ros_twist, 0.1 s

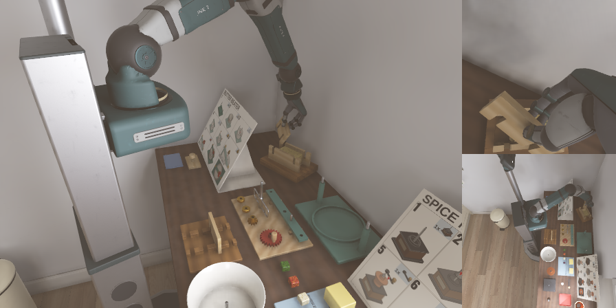R 642 130 966, -28 34 -90, 83 -38 -40, 5, tips 15 36 124, 24 56 125, 7 57 125. Base. Camera -108 -676 1456, 45 74 -50, 85 -53 -2

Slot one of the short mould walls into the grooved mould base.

twist: {linear: {x: 0.001, y: 0.014, z: -0.024}, angular: {x: 0.16, y: 0.31, z: -0.66}}
gripper: {position: 0.000}
thumb: {thumb_x: 0.000, thumb_y: 0.000, thumb_z: 0.000}
index: {index_x: 0.000, index_y: 0.000, index_z: 0.000}
middle: {middle_x: 0.000, middle_y: 0.000, middle_z: 0.000}
cmd_vel: {linear: {x: 0.000, y: 0.000}, angular: {z: 0.00}}
